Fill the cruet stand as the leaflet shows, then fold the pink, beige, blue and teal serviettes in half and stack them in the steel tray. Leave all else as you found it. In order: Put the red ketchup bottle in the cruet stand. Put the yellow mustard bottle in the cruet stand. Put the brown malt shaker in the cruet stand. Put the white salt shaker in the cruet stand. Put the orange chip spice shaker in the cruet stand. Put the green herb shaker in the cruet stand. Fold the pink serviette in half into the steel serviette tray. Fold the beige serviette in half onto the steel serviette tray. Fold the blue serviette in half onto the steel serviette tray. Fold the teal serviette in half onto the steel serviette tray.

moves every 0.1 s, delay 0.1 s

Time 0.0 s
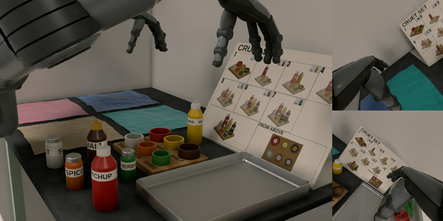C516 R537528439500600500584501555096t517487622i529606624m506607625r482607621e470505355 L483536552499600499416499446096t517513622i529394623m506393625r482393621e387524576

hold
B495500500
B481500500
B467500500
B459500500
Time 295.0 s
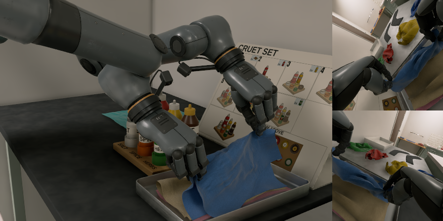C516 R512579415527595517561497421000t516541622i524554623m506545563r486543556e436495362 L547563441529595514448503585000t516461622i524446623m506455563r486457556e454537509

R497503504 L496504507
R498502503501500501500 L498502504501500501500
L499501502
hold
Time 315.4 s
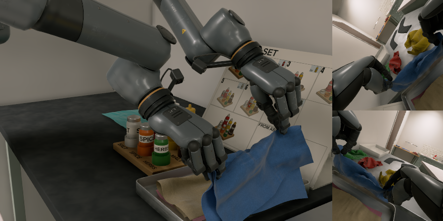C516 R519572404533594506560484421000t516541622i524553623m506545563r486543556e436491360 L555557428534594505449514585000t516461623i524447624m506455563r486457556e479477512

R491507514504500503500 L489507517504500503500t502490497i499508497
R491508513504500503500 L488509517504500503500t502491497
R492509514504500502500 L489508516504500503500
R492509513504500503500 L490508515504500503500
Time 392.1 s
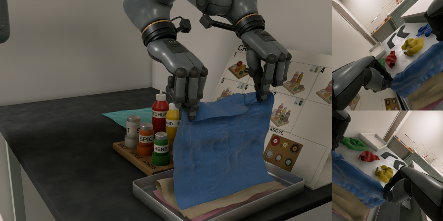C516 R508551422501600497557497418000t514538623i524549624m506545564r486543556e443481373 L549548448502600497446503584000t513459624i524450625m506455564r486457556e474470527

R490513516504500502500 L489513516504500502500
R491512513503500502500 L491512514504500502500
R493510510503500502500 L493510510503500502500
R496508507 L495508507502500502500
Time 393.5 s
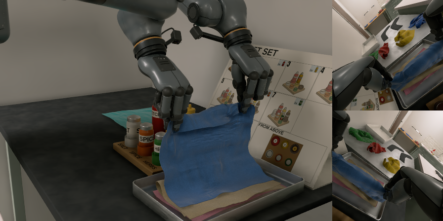C516 R503558429497600504557505418000t514538623i524549624m506545564r486543556e444486375 L544555456497600504446495584000t513459624i524450625m506455564r486457556e473470531

R503495496499500499500 L502495495499500499500
R504492493498500499500 L504491493498500499500
R505490491498500499500 L505489491498500499500
R507487489498500498500 L507486489498500498500
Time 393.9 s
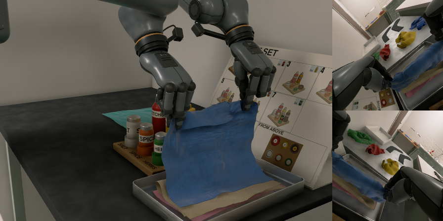C516 R505555427498600502557503418000t514538623i524549624m506545564r486543556e444483374 L545552453498600502446497584000t513459624i524450625m506455564r486457556e474470530

R508485487497500498500 L509484487497500498500
R510482485497500498500 L510482485497500498500
R510482485497500498500 L510481484497500498500
R510482485497500498500 L510481484496500498500e503495490
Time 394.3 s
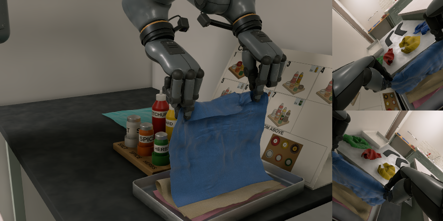C516 R509548421501600498557497418000t514538623i524549624m506545564r486543556e443479372 L550544447502600498446502584000t513459624i524450625m506455564r486457556e475470526

R510482484496500498500 L510482484496500498500
R511483483496500498500 L511482484497500497500
R511484482497500498500 L511483483497500497500
R511485482497500498500 L512485482497500498500
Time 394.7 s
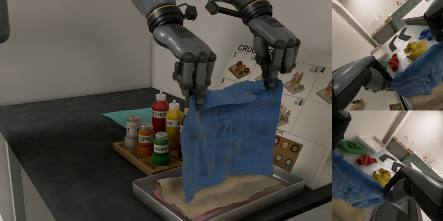C516 R514541413504600493557492418000t514538623i524549624m506545564r486543556e442475370 L555537439505600493447509584000t513459624i524450625m506455564r486457556e476469522

R512486482497500497500 L512486481497500498500
R513488480497500497500 L512488481497499498500
R512490480497501498500 L513489480496499498500
R513494479496500498500 L513493479496500497500
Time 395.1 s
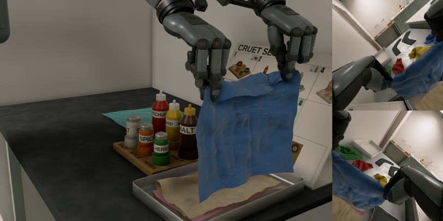C516 R520536404508599488556486418000t514538623i524548624m506545564r486543556e441472368 L560531431507599488446514583000t513459624i524450625m506455564r486457556e478470514

R514499478496500498500 L514498479497500497500
R513503479496500498500 L514502480497500497500
R511506482497500497500 L512505482497500497500
R507513488498500498500 L507512488497500498500
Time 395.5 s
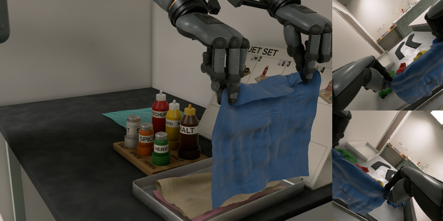C516 R526536395511598483556480419000t514538623i524548624m506545564r486543556e440472367 L566531422511598483447520583000t513459624i524450625m506455564r486457556e480476505

R502520495498500499500 L502518496
R497520505500500500500 L497518506
R493515512e502511502 L492515513501500501500e500498512
R489512518503500501500 L488510518503500502500e500491516
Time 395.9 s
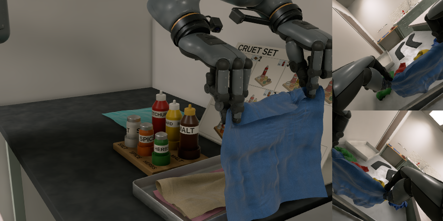C516 R525544396511598482556479420000t514538623i524548624m506545564r486543556e441476368 L565539423511598483447521582000t513459624i524450625m506455564r486457556e480478506

R487510520504500502500 L486508520504500502500
R487509521504500503500 L486508521504500502500
R486510521504500503500 L486509521504500503500
R487511520504500503500 L487510521504500503500
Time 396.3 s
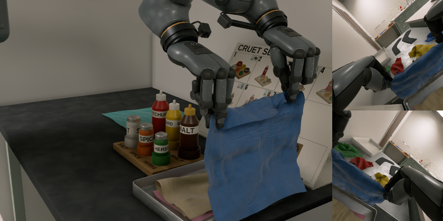C516 R519549405508599488556486419000t514538623i524548624m506545564r486543556e442479369 L559543432508599488447514583000t513459624i524450625m506455564r486457556e479475515

R487512520504500503500 L487512520504500503500
R487512520505500503500 L487512520504500503500
R488512520505500503500 L487512520504500503500e496493512
R488512519504500503500 L486512519504500503500e497495511
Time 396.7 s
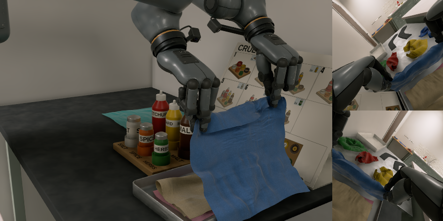C516 R513555416503600496557495418000t514538623i524548624m506545564r486543556e443482371 L553549442504600495446506584000t513459624i524450625m506455564r486457556e477473521

R488513518504500502500 L487511519504500503500e497497511
R489513518504500502500 L488511519504500503500
R489513517504500503500 L488511517504500503500
R491512514503500502500 L490512514504500502500
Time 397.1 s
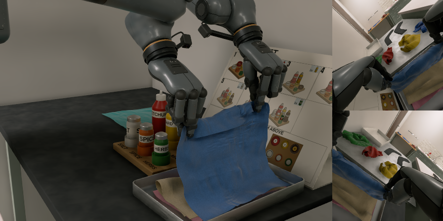C516 R508560422500600501557501418000t514538623i524549624m506545564r486543556e443486374 L548553450500600500446500584000t513459624i524450625m506455564r486457556e475471526

R493511511503500502500 L493511511503500502500
R495509508 L495509508
R496507505 L496506506501500501500
R497505503501500500500 L497505504502500501500
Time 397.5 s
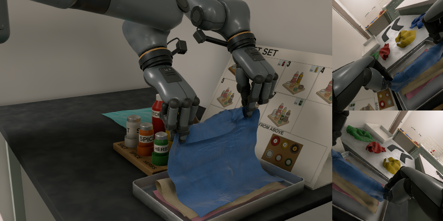C516 R506564426498600503557504418000t514538623i524548624m506545564r486543556e444488375 L545557454498600504446496584000t513459624i524450625m506455564r486457556e474472528

R498503503 L498503503
R499501501
hold
L500500500
hold
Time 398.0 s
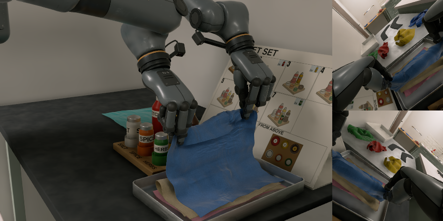C516 R505565427498600504557505418000t514538623i524548624m506545564r486543556e444489375 L545558454497600505446495584000t513459624i524450625m506455564r486457556e474472528

R500500500
R499502502 L499502501
R498504504501500501500 L498505504
R497507506 L497508507
R496509508 L496510509501500500500
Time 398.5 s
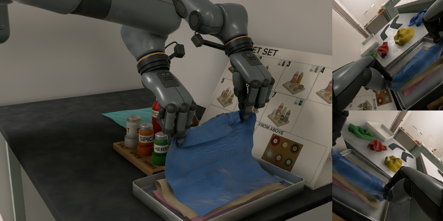C516 R505566428497600505557506418000t514538623i524549624m506545564r486543556e444490376 L544560456497600505446495584000t513459624i524450625m506455564r486457556e474473529

R495510509 L495512510501500501500
R496511509501500500500 L496513509
R498511506 L498515506e500504500
R500510501 L500516502e501505497
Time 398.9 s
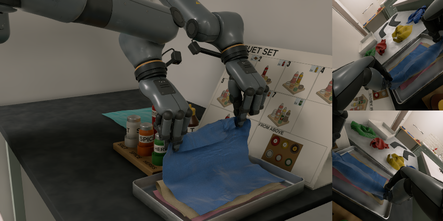C516 R503571432497600506557507418000t514538623i524548624m506545564r486543556e444492379 L543566460497600505446494584000t513459624i524450625m506455564r486457556e474475530

R503509496499500499500 L502514496499500499500e503507494
R505509493497500498500 L505512492498500498500
R505508492496500498500 L507510491497500498500
R506507491496500498500 L507508491496500498500
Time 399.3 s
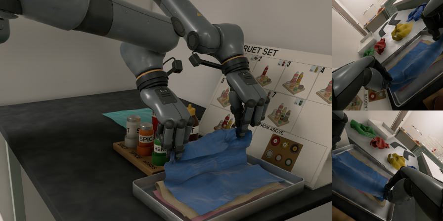C516 R505575429499600502557503418000t514538623i524548624m506545564r486543556e444494380 L545572457498600503446497584000t513459624i524450625m506455564r486457556e475479527

R505506493497500498500 L506506492497500498500
R503504495 L505505494498500498500
R502503496499500499500 L503503495
R501502497499500499500 L502502497499500499500
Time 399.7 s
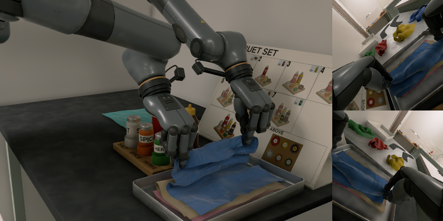C516 R507577427501600499557499418000t514538623i524548624m506545564r486543556e444494381 L547574454501600499446501584000t513459624i524450625m506455564r486457556e476482525

hold
hold
hold
hold
R502501497499500499500 L501501498499500499500
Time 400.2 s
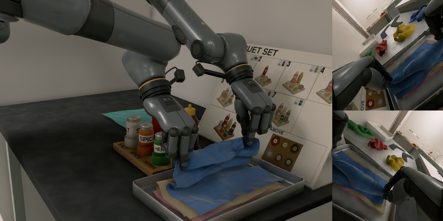C516 R507577427501600499557498418000t514538623i524548624m506545564r486543556e444495381 L547574454501600499446502584000t513459624i524450625m506455564r486457556e476482525

R504502495498500499500 L503503495498500499500
R506504492497500499500 L505506493497500498500
R507505489496500498500 L506508491497500498500
R508506488496500497500 L506509491496500498500
